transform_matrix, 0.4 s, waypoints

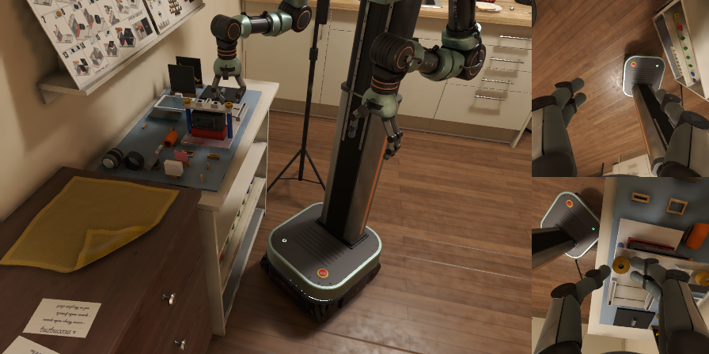R 311 -277 180, 0 0 -100, 78 -62 0, 27, tips 0 -23 145, 12 21 146, -12 21 146. L 252 252 254, 0 0 -100, 0 -100 0, 100, tips 0 60 146, 12 -58 147, -12 -58 147. Base. Camera 991 671 789, -52 -57 -63, -75 66 2
right matrix: 0.625 0.781 0.001 0.311 0.781 -0.625 0.001 -0.277 0.001 0.000 -1.000 0.180; gripper: 0.027; thumb: 0.000 -0.023 0.145; index: 0.012 0.021 0.146; middle: -0.012 0.021 0.146
left matrix: 1.000 0.000 -0.002 0.252 0.000 -1.000 0.001 0.252 -0.002 -0.001 -1.000 0.254; gripper: 0.100; thumb: 0.000 0.060 0.146; index: 0.012 -0.058 0.147; middle: -0.012 -0.058 0.147
base: 0.000 0.000 0.000

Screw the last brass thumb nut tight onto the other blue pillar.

right matrix: -0.272 0.962 -0.001 0.310 0.962 0.272 0.002 -0.278 0.002 -0.001 -1.000 0.179; index: 0.012 0.021 0.147; middle: -0.012 0.020 0.146
left matrix: 1.000 0.000 -0.001 0.251 0.000 -1.000 0.001 0.251 -0.001 -0.001 -1.000 0.254; thumb: 0.000 0.059 0.145
